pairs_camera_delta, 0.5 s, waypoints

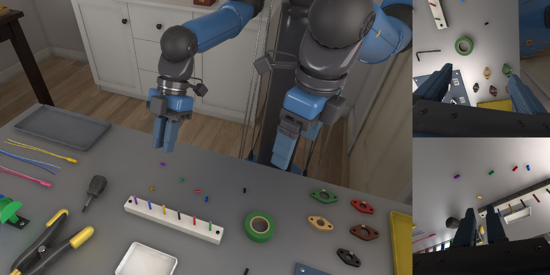R -98 17 659, -19 94 30, 81 32 -50, 21. L 159 14 511, -4 74 67, 68 -47 57, 94. Camera 557, 0 -74 -67

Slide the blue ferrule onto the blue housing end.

R: position x=+98 y=+76 z=-39 rotation rx=-15.7 ry=-26.6 rz=-6.9 | L: position x=+0 y=+0 z=+0
